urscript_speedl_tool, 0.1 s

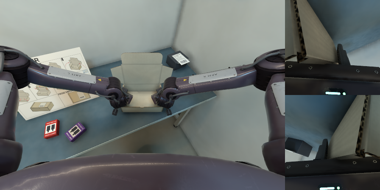R 112 584 411, 6 72 69, -89 35 -29, 22. L -117 581 412, -7 71 70, -89 -36 29, 23. Base. Head 0 56. Camera 1420, 0 83 56, 100 0 0

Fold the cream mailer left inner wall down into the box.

speedl(in_tool([0.000, 0.000, 0.000, 0.00, 0.00, 0.00]), a=5) # right
rq_move(169) # right
speedl(in_tool([0.000, 0.000, 0.000, 0.00, 0.00, 0.00]), a=5) # left
rq_move(179) # left
set_base([0.000, 0.000, 0.00])
set_head([0.00, 0.00])
